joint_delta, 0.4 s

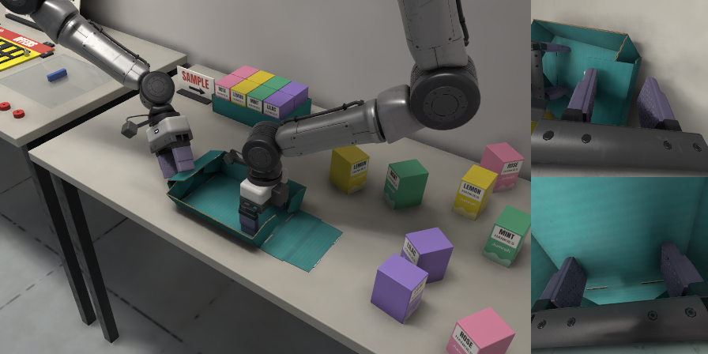R joints 15 25 -116 95 3 -66 21, 10 -101 14, 0 0 -100, 100 2 0, 88. L joints -21 38 -62 100 51 -40 25, -30 98 68, -34 -60 -73, -1 77 -63, 49. Torso joints 632. Base. Camera -612 -553 715, 64 46 -62, 59 -81 1

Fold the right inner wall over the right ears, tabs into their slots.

R497494501479501515501500 L498499502504491496508494 T499 B500500500
